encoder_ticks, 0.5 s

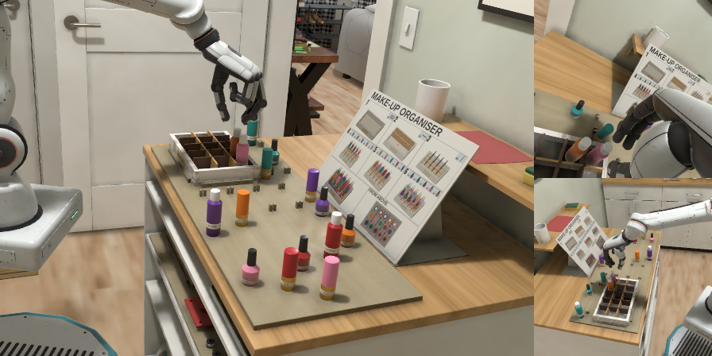R joints -30 -3 107 -34 51 21, 560 251 186, 0 -1 -100, 99 11 0, 28, tips 21 42 176, 34 91 178, 9 91 178, -14 56 88, -31 56 79. Torso joints 361. Camera 702 -1220 668, -3 92 -40, 99 7 8
1705,2013,3262,1659,2630,2288,28,21,42,176,34,91,178,9,91,178,-14,56,88,-31,56,79,361

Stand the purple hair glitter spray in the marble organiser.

1896,1924,3345,1844,2585,2007,28,21,42,177,33,91,178,9,91,178,-14,57,94,-30,56,84,361
